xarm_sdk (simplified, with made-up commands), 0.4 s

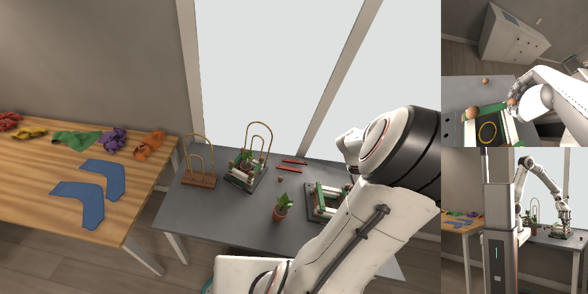R 362 -357 142, 0 0 -100, -79 -62 0, 15, tips 21 49 176, 34 83 177, 9 88 178, -14 57 86, -30 58 77. Base. Camera 23 159 792, 71 3 -70, 4 -100 0
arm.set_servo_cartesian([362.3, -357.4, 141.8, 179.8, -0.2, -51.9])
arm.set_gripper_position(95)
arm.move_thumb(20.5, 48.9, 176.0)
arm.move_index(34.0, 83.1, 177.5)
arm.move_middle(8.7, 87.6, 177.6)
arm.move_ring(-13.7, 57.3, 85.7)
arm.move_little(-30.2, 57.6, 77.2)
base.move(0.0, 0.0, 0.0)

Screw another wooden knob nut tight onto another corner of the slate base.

arm.set_servo_cartesian([362.9, -360.8, 143.1, 179.5, 0.2, -82.7])
arm.set_gripper_position(0)
arm.move_thumb(24.0, 73.2, 167.6)
arm.move_index(31.8, 73.3, 173.9)
arm.move_middle(8.2, 76.2, 172.8)
arm.move_ring(-14.6, 58.5, 81.1)
arm.move_little(-30.3, 59.1, 72.9)
base.move(0.1, 0.0, 0.0)
